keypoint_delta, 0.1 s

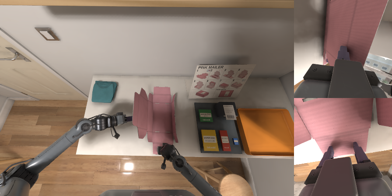R 118 917 -48, 0 100 1, 100 0 -4, 65. L -77 732 147, 86 45 23, 47 -88 -1, 0. Base. Head 0 69. Camera 931, 0 93 36, 100 0 0

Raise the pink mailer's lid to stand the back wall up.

R505513497493499500502500500 L516541500502498498498506498 B500500500
